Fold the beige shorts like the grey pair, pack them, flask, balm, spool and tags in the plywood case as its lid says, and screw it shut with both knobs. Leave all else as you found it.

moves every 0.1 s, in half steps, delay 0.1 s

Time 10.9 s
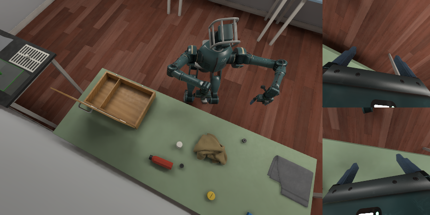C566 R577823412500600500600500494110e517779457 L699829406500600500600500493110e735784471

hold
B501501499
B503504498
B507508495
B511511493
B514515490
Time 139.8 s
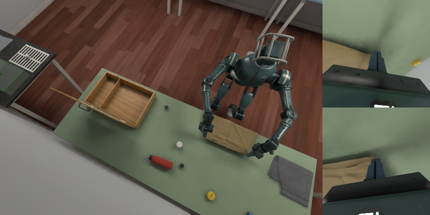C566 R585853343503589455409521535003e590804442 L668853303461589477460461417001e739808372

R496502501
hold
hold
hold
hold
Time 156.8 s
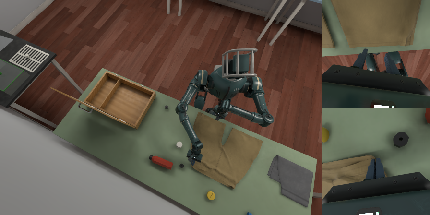C566 R556859286492585449409515539003e533803384 L611841383501600501427500568050e681792359

R496500501500506500500 B495483515
R496500501500506500500 B495483515
R496500501500506500500 B495484515
R496502501500506500500 B495484515
R496500501500506500500 B495484514
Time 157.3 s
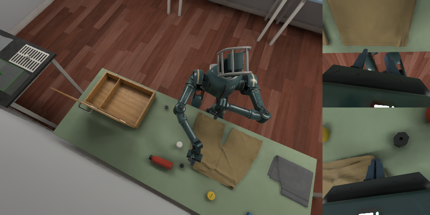C566 R556859286492585448409515539003e529803382 L606841386500600501423500564050e678792366

R498500501500506500500 B496484514
R496500501500506500500 B496484514
R496502499501506502500 B495484514
R496500501500506500500 B495484514
R496500501500506500500 B496485514
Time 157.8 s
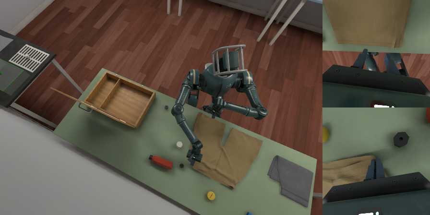C566 R556859286491585448409514539003e525803380 L602841388500600501420500559050e674792373

R496500499500506500500 B496485514
R498500501500506500500 B495485513
R496500501 B495486513
R496500501500504500500 B496486512
R498502501500506500500 B496486512
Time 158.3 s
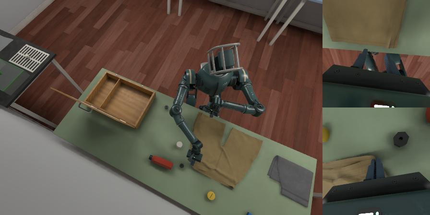C566 R556859286492585448409515538003e521803378 L598841390500600501417500555050e671792379

R498500501500506500500 B496487512
R496500501501504502500 B496487512
R498500501501504502500 B497488511
R496500501500506500500 B497488511
B496488510
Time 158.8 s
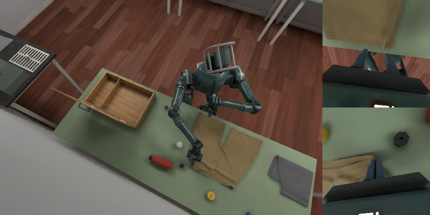C566 R556859286491585448409514539003e519803376 L594841392500600501414500551050e668792383

R496500499500504500500 B496489510
R496500499500504500500 B497489510
R498502501500504500500 B497490509
R498502501500504500500 B497490508
R498500501500504500500 B497491508
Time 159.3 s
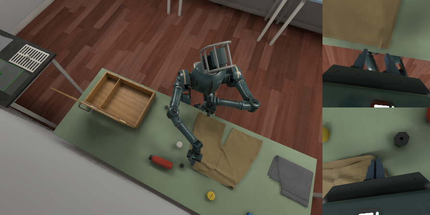C566 R556859286492585448409515539003e516803375 L590841393500600501412500548050e664792387

R498500501 B498491508
R498500501501502502500 B498492508
R498500501500504500500 B498493507
R498500501500504500500 B498493506
B498494505
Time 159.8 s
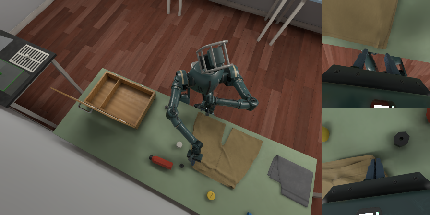C566 R556859286492585448409515539003e515802373 L588841394500600501411500546050e662792390

R498500501500502500500 B498494505
B498495505
R500500500500502500500 B498495504
B499496504
R498500501 B499497503
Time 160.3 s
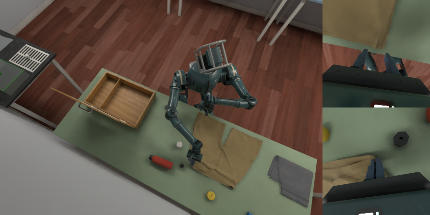C566 R556859286492585448409515539003e514802373 L586841394500600501410500544050e661792392

R498502501500502500500 B499497502
R500500500 B499498502
hold
R500500500 B500499501
hold
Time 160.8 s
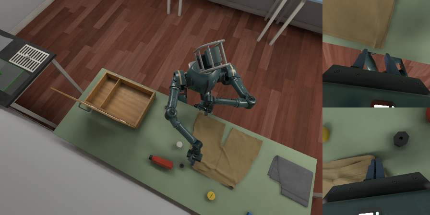C566 R556859286492585448409515539003e513802373 L586841395500600501410500543050e660792393

hold
hold
hold
L494508502499502498500
L489516505499504498495
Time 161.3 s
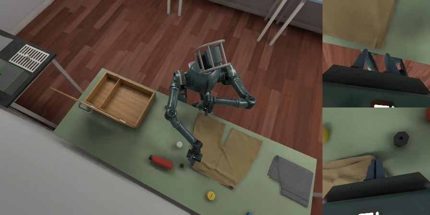C566 R556859286492585448409515539003e513802372 L585841395501600501410500544050e659792392

L485526507497506497500
L483534507497506497497
L483540507496508495500
L485544507498510494500
L489544504499508496500
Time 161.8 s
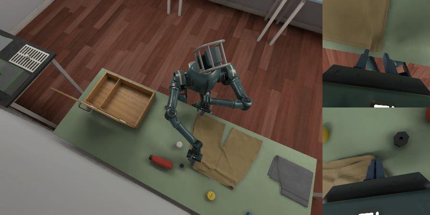C566 R556859286492585448409515539003e513802372 L581851397505600498414505550042e653795390

L492540500497504497500
L496530501497502499500
L499520503500502500497
L500512500
hold
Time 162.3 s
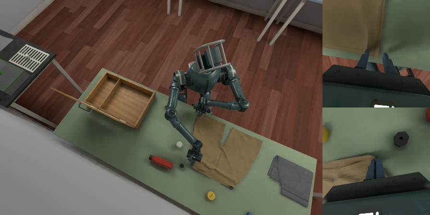C566 R556859286492585448409515539003e513802372 L580858397506600497415507552039e651799390

L500500500
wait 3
L500502500
L500506500
L500508500
L500508500
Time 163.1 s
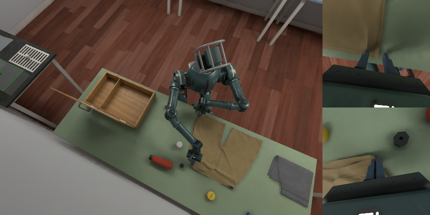C566 R556859286492585448409515539003e513802372 L580859397506600497415507552039e651800390

L500508500
L500508500
L500508500
L500508500
L500508500
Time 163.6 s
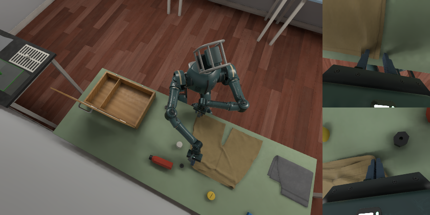C566 R556859286492585448409515539003e513802373 L580862397506600497415507552039e651801390

L500508500
L500508500500498500500
L500500500500500500500
hold
hold
hold
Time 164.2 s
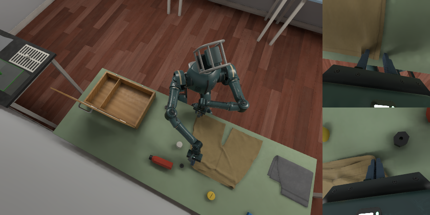C566 R556859286492585448409515539003e513802372 L580862397506600497415507552039e651801390

hold
hold
hold
L502502499500498500500
L502504499500498500493
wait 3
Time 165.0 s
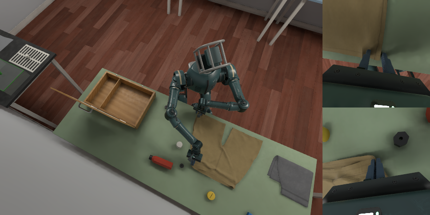C566 R556859286492585448409515539003e513802373 L580862397506600497415507552032e651801390

L500504500499500498492
hold
L500504500500500500500
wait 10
L500506500
hold
L500504500
hold
hold
hold
hold
hold
hold
L500506500
hold
L500504500
hold
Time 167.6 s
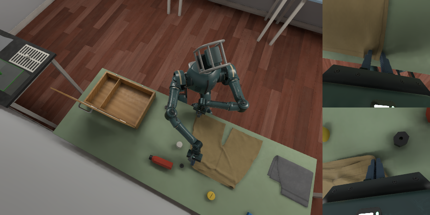C566 R556859286492585448409515539003e513802372 L580862397507600497415507552024e651801390

hold
hold
hold
hold
L500506500
hold
L500504500
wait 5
L500506500
hold
L500504500
hold
hold
hold
hold
L500506500
hold
L500504500
hold
hold
L500504500500500500490
L500506500500500500490
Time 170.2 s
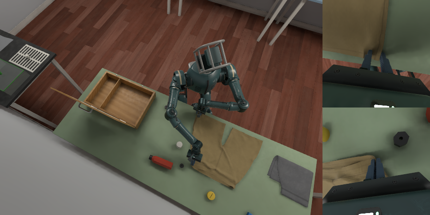C566 R556859286492585448409515539003e513802372 L580862397507600497415508552023e651801390

L500504500500500500490
hold
L498506501501500502494
hold
hold
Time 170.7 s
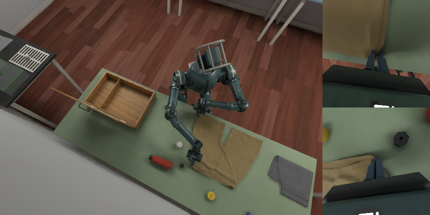C566 R556859286492585448409515539003e513802373 L580862397506600496415507552010e651801390

L500504500
L500504500502500499495
hold
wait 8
R502496499 L503496501
R503488497 L504484499
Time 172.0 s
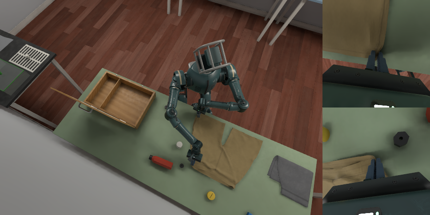C566 R556859286492585448409515539003e513802372 L580862397507600497415507552008e651801390

R505480496 L508470498
R507476496 L509458495
R509474495 L511450495
R511472495 L513448494500502500500
R511472495 L513448494
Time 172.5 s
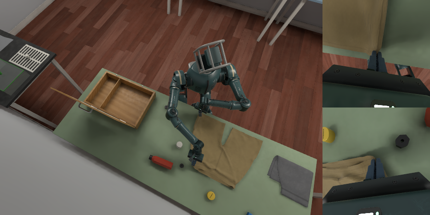C566 R558853285492585448409515539003e516800372 L582851396506600497415507552003e654796391

R511474495 L514448491
R511474495 L516448491501498502500
R509474495 L518450490501498504500
R511476495 L520452490501498504500e526476511
R510478493 L522452489503496503500
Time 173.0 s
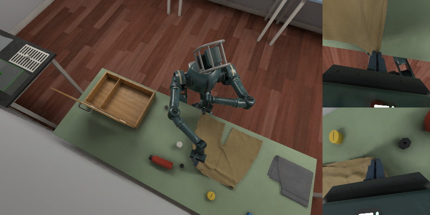C566 R561846284492585448409515539003e520797372 L587837393504600497414505551003e660789393

R510478493 L526452488503496503500
R511478495 L525454486501498504500
R513478494 L527456485501496504500
R513478494498500501500 L527456487504496505500e531472520
R514480491494500502500 L529456487504496505500e533462525
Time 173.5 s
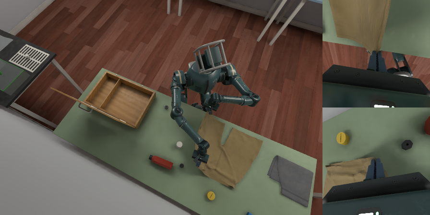C566 R564839282492585448409515539003e525795372 L593824390500600500412501548003e667784397

R512478492492500502500 L529458485502496506500e530474522
R514480491490500503500 L529460485504496507500e528488516
R516480491490500501500 L531460484504496507500e528492516
R516482491490500501500 L531462484504498505500e527484521
R512484492490500503500 L529468485504498505500e524476524
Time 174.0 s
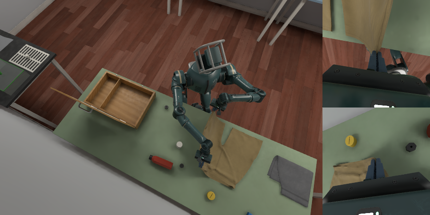C566 R569833279491580441409517537003e529793372 L602812385494600503411493545003e675779402

R511488495492500502500 L522476489502496506500
R510490497 L517484493
L509492495
hold
hold
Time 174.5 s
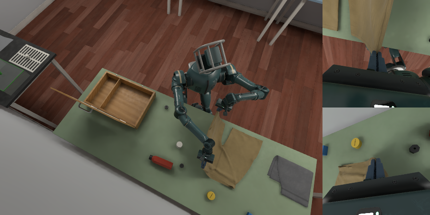C566 R571831279490578438408517537003e530792372 L606808383491600504410490543003e678777405

hold
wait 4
L500498500 B501501500
B503505500
B507510500
B511516500
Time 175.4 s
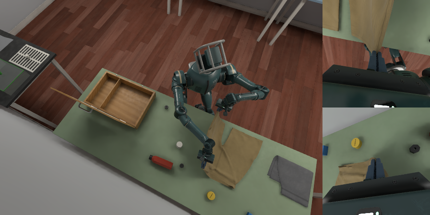C566 R572831278490578438409517537003e533792371 L607808382491600504410490543003e680777404

B515521500
B518525500
B521528500
B523532500
B524534499
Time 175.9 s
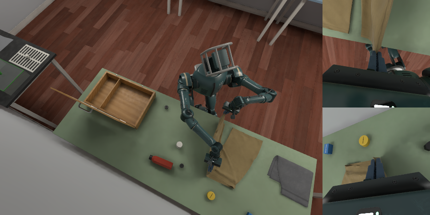C566 R586831271490578438409517537003e548792363 L622808375491600504410490543003e696777396

B525535499
B525535500
R499500498 B525535500
B524534500
B522531500
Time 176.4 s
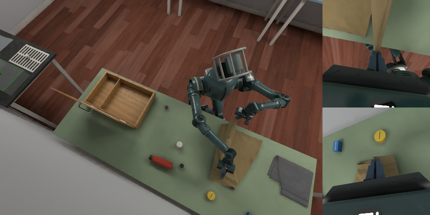C566 R607831260490578439409517537003e570792353 L643808364491600504410490543003e717777385

B520528500
B517524500
B514519500
B511514500
B507509500
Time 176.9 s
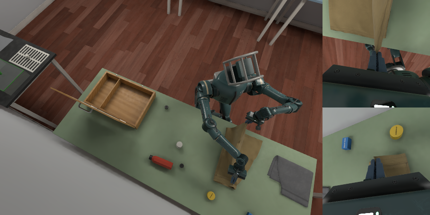C566 R623831252490578439409517537003e583792346 L659808356491600504410490543003e731777378

B503504500
hold
hold
hold
hold
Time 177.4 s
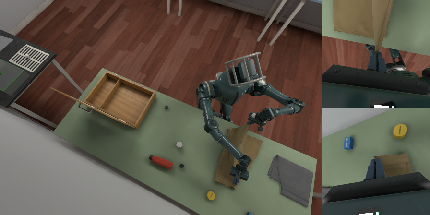C566 R624831252490578438409517537003e584792345 L660808356491600504410490543003e732777378

hold
hold
hold
hold
hold
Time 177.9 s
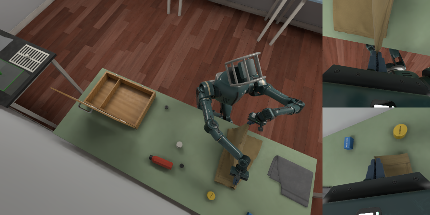C566 R624831251490578438409517537003e584792345 L660808356491600504410490543003e732777378

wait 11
R502502499 L508502498
R504504499 L517506493501498502500
R505508496 L526510490503496503500
R507510496 L532514488503494503500
R507512496 L538518486503494503500
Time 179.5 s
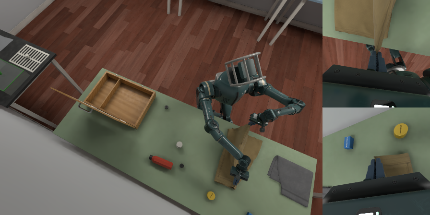C566 R625833251490578438409517537003e586793345 L664810354489599505410488541003e736780379

R506512494 L541518483503494503500
R509512495 L541520483503494503500
R509512495 L539522484503494503500
R507512496 L537522484503496503500e528518516
R507514496 L535522485503494503500e526514517
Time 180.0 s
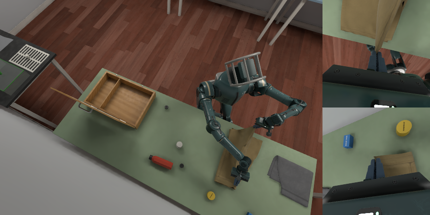C566 R627836250490578438409517537003e589796345 L676816349485599507408484536003e744786383

R510514497 L535524485501494504500
R510514497 L535526485501494504500
R507514496499498503500 L535526485503494503500
R507514496497496505500 L533526484503494503500
R505514496495496506500 L531528484503494503500
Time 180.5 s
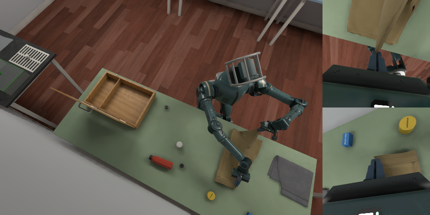C566 R629840249490578438408516536003e593798345 L684822345482598509407480531003e750792386

R506514498496496508500 L531532484503494503500
R505514496497496509500 L531532484503492503500
R508514498497494509500 L531534486503492503500
R508516498498494507500 L531534486503494501500
R508516498498496507500 L527536485503494501500e509514508
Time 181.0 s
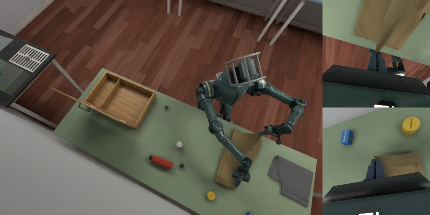C566 R631844248487575435405510531003e595800345 L693831341478597510406476524003e754797389

R506518498497496509500 L526536483503494503500e509512510
R505518496497494509500 L527536485503494503500
R507516496498496507500 L525536486503494503500
R506516498497496505500 L523538487503494501500
R506520498 L524540488
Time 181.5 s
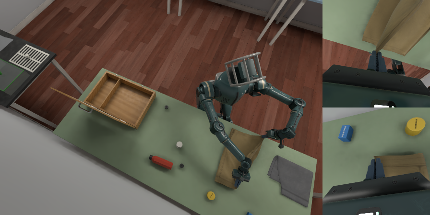C566 R633848247484572433404504527003e598803346 L700841337475596512405473518003e756802391

R504522499 L521538487
R508520498 L521540487
R506520498 L519542488
R506522500501500502500 L517540488
R504520499 L513536489
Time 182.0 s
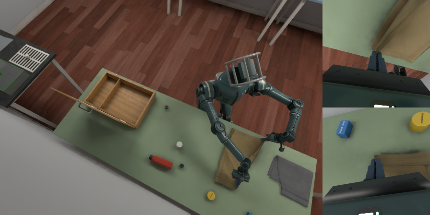C566 R635854247484572432404504526003e601807346 L706853334475596512405473517003e757807392

R504516499 L512528492e499504498
R502512499 L507520496
L503510497
hold
hold
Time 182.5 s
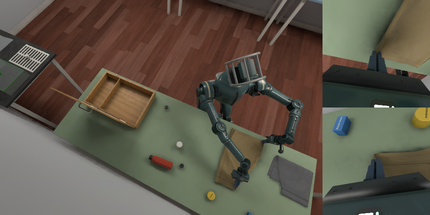C566 R635857247484572432403503526003e603809347 L708858332475596512405473517003e757808392

hold
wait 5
R496502501 L494502502
R493504504 L489504505
R490502503 L487506506
R490502503 L489506505
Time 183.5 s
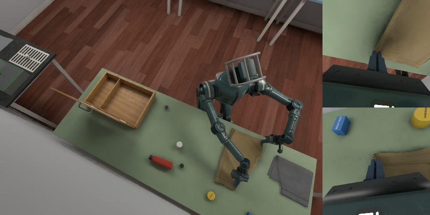C566 R634857248484572432403503526003e600808346 L706859333475596512405473517003e757808392

hold
hold
L500500500501500502500
hold
R500502500499500498519 L500502500500500500519
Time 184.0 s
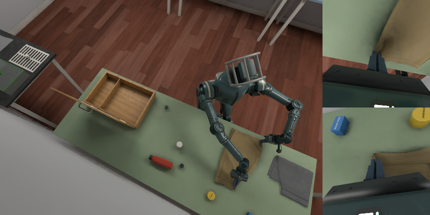C566 R633857248484572432403503526003e599808346 L705859333474596512405472517005e757809392

hold
hold
hold
hold
hold
R502488506 L504488499
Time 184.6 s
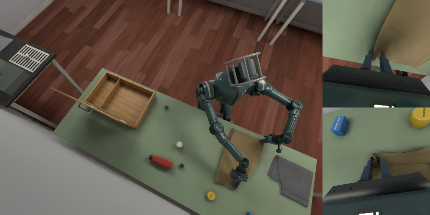C566 R633858248485572432404504526022e598808345 L705860333475596512405473517022e757809392

R504476513501500502505 L508474498502498499505
R504462520 L511458496
R504454526502500499505 L511452495500500500504
R499452532504494499500 L507450489497496499500
R497454537506488500505 L502452487496488495505
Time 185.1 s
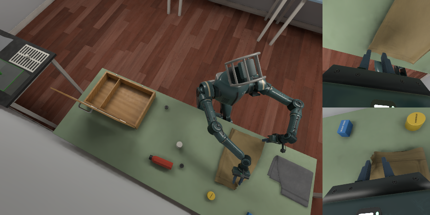C566 R634847254486573433403503524032e590799345 L708849332475596511405473515030e757805391

R490458541508484500500 L500452485496484493500e494470495
R482460543510480499506 L497456482494482495504
R469464543510478499500 L493460479494482495500
R461468544510480499504 L491464478494482494503
R455472543510482499500 L488470476494484494500
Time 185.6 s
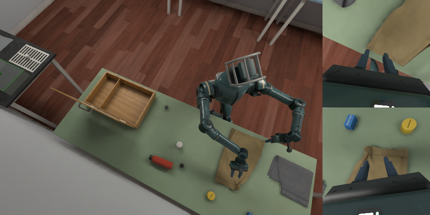C566 R627836267499579438400503505047e570791347 L706836326480598502402480499042e754798389

R454476542508482500503 L487476477496486495500
R462484533506486500500 L486484481497488497500
R472492524506490500500 L489490487497492497500
R485496511 L496496493497496499500
hold
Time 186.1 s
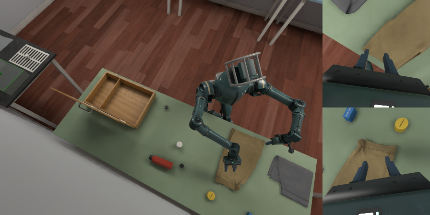C566 R619833273505581442400503495050e556789351 L704833322482598498402482491042e751796386

hold
hold
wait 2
B501502497
B502506491
L500500500 B504511484
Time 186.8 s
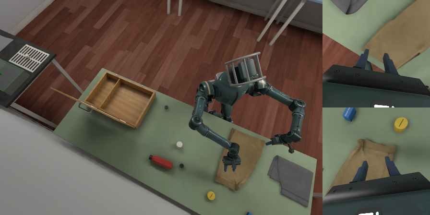C566 R619833273504581442400503496050e556789351 L704833322482598498402482492042e752796385

B506516479
B508520473
B509524468
B510527463
B512530459
